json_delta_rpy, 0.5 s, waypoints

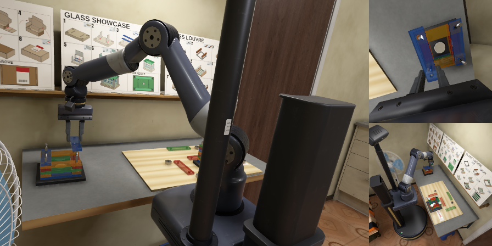R 500 333 123, 1 0 -100, 7 100 1, 29. Base. Camera -428 488 463, 80 -54 -26, -52 -84 14

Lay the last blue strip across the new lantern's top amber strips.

{"arm": {"position": {"x": 0.0, "y": -0.4, "z": -10.5}, "rotation": {"roll": -0.1, "pitch": 0.1, "yaw": -0.4}, "grip": 0.17}, "base": {"forward": 0.1, "left": 0.0, "turn_left": 0.0}}
